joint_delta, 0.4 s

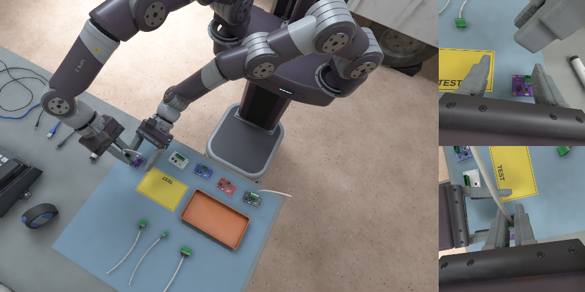R joints 19 47 28 48 -147 -71 -120, 564 -241 103, 2 53 -85, 100 -6 -1, 14. L joints -54 54 54 26 82 -42 124, 549 -228 44, 89 -9 -44, -12 -99 -4, 64. Torso joints 672. Camera 675 59 768, -38 -12 -92, -47 88 8

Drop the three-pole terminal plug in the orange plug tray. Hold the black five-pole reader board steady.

R436451523543505555560493 L612259686614319634474494
